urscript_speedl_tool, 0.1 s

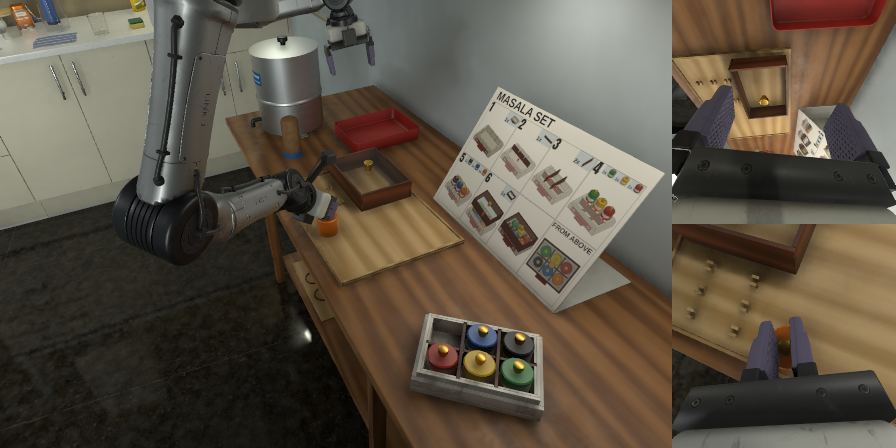R -56 612 858, 45 67 59, 79 0 -61, 15. L 16 420 1223, 14 99 -10, 97 -12 19, 94. Base. Camera 689, -4 61 79, 100 6 0

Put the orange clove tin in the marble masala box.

speedl(in_tool([0.037, 0.001, -0.040, 0.00, 0.00, 0.00]), a=5) # right
rq_move(255) # right
speedl(in_tool([0.000, 0.000, 0.000, 0.00, 0.00, 0.00]), a=5) # left
rq_move(0) # left
set_base([0.000, 0.000, 0.00])
